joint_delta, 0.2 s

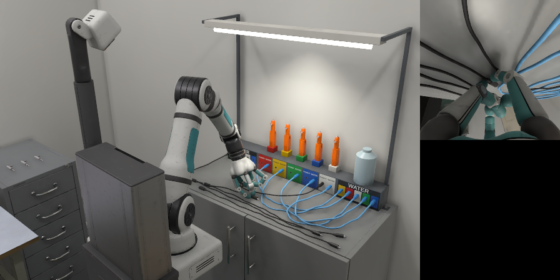R joints -23 26 109 -28 58 129, 527 93 15, 1 -42 -91, 3 -91 42, 39, tips 0 28 100, 13 -3 146, 16 22 108, -16 22 108, -13 -2 146. Torso joints 529. Base. Camera -586 -856 875, 63 67 -39, 72 -70 -3

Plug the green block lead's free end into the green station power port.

R501502501499497502501t500500499i489501497m500500501r500500500l510499498 B500500500
